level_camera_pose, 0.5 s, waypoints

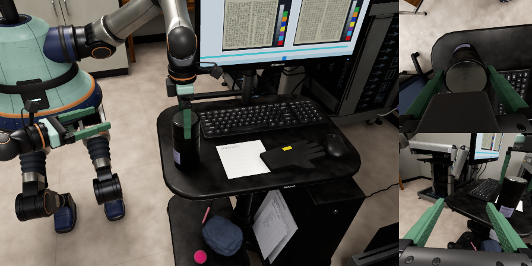R -273 514 666, 75 14 65, 66 0 -75, 80. L -35 514 646, 1 100 1, -19 0 98, 80. Camera 1409, 1 65 76, 100 -1 0
R432628416575514565566500425080 L491628411501600501481500598080

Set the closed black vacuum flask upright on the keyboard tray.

R432628416574515565566500425080 L485614410501600501482499598080
